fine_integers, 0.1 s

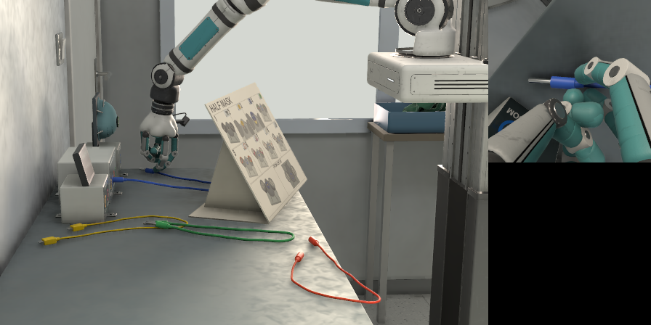R 699 -326 26, 17 -8 -98, 15 99 -6, 25, tips 0 31 92, 21 -7 147, 13 18 146, 7 -4 125, 18 3 107. Base. Camera 616 1827 515, -8 -97 -22, -100 8 1
69856,-32553,2649,2194,29511,-1071,2505,0,3138,9178,2083,-682,14671,1289,1807,14639,698,-390,12546,1794,326,10673,0,0,0

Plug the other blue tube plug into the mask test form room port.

70102,-32702,2496,3361,29568,-1125,2755,0,2826,10003,2097,-676,14668,1269,1841,14681,821,-1213,11594,2071,655,9764,4,-1,1
